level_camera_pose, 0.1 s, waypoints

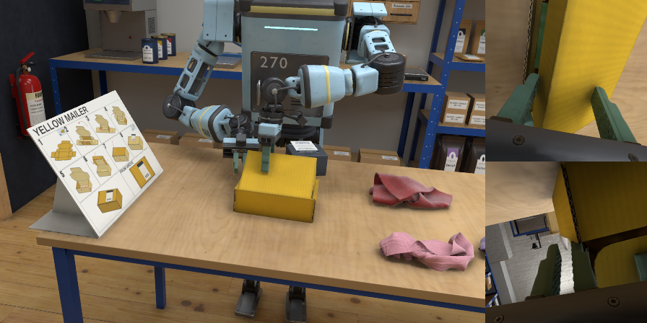R 10 488 1141, 0 31 -95, 100 0 0, 14. L 85 454 1095, -4 99 -14, -23 -15 -96, 61. Base. Camera 571, 1 38 93, 100 -3 0
R503622535500531405600500500014 L521613524496599486477485404061 B500500500

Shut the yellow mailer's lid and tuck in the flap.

R503624535500532405600500500014 L522616525494597476477475406056
